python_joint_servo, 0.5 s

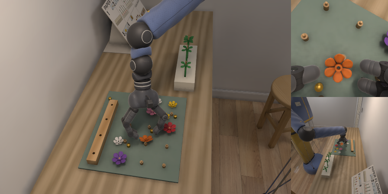R joints 67 26 -94 89 -59 1 111, 691 62 43, -18 42 -89, 80 59 12, 56, tips 0 -40 166, 15 39 167, -15 39 167. Torso joints 898. Base. Camera 427 575 817, 31 -63 -71, -92 -38 -6
arm.servo_j([1.175, 0.450, -1.638, 1.555, -1.033, 0.021, 1.932])
arm.gripper.move(0.056)
arm.move_thumb(0.000, -0.040, 0.166)
arm.move_index(0.015, 0.039, 0.167)
arm.move_middle(-0.015, 0.039, 0.167)
torso.move(0.898)
base.move(0.000, 0.000, 0.000)

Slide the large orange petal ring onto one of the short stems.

arm.servo_j([1.167, 0.448, -1.639, 1.549, -1.026, 0.012, 1.933])
arm.gripper.move(0.055)
arm.move_thumb(0.000, -0.038, 0.163)
arm.move_index(0.015, 0.037, 0.163)
arm.move_middle(-0.015, 0.036, 0.163)
